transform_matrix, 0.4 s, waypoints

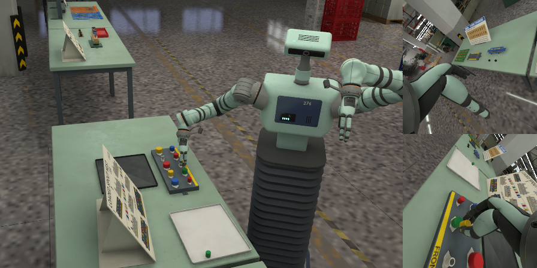R 183 -481 79, 1 0 -100, 99 12 1, 12, tips 13 24 104, 18 48 105, 3 49 106. L 522 121 484, 0 0 -100, -100 0 0, 81, tips 13 10 103, 18 -89 104, 3 -90 105. Base. Camera 1806 -103 1056, -88 -16 -44, -20 98 4
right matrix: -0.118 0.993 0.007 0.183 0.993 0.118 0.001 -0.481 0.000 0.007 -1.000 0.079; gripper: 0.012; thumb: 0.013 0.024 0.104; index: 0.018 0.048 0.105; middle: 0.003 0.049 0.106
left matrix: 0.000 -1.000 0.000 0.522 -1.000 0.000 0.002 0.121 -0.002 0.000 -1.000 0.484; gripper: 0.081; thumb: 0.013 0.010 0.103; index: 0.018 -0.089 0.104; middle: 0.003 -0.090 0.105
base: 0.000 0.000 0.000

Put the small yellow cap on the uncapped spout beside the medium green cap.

right matrix: -0.116 0.993 0.001 0.127 0.993 0.116 0.000 -0.512 0.000 0.001 -1.000 0.069; gripper: 0.000; thumb: 0.013 0.030 0.103; index: 0.018 0.044 0.104; middle: 0.003 0.046 0.105
left matrix: 0.000 -1.000 0.001 0.522 -1.000 0.000 0.003 0.121 -0.003 -0.001 -1.000 0.484
